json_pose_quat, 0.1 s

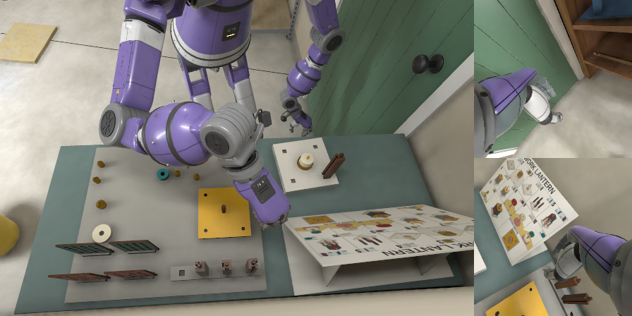R 564 -161 1021, 0 1 -100, 97 24 0, 19, tips 15 23 124, 15 70 126, 6 44 74, -10 40 66. L 168 302 471, -5 -6 -100, -64 -77 8, 40, tips 15 -19 124, 21 -74 125, 4 -74 125, -12 -75 122. Base. Camera 682 -299 1572, -41 22 -89, 43 90 2
{"right": {"position": [0.564, -0.161, 1.021], "rotation": [0.002, -0.616, -0.788, -0.004], "gripper": 0.019, "thumb": [0.015, 0.023, 0.124], "index": [0.015, 0.070, 0.126], "middle": [0.006, 0.044, 0.074], "ring": [-0.010, 0.040, 0.066]}, "left": {"position": [0.168, 0.302, 0.471], "rotation": [0.038, 0.940, -0.339, -0.015], "gripper": 0.040, "thumb": [0.015, -0.019, 0.124], "index": [0.021, -0.074, 0.125], "middle": [0.004, -0.074, 0.125], "ring": [-0.012, -0.075, 0.122]}, "base": [0.000, 0.000, 0.000]}

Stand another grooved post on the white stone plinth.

{"right": {"position": [0.573, -0.204, 1.017], "rotation": [0.001, -0.682, -0.731, -0.004], "index": [0.015, 0.070, 0.125]}, "left": {"middle": [0.004, -0.075, 0.125]}}
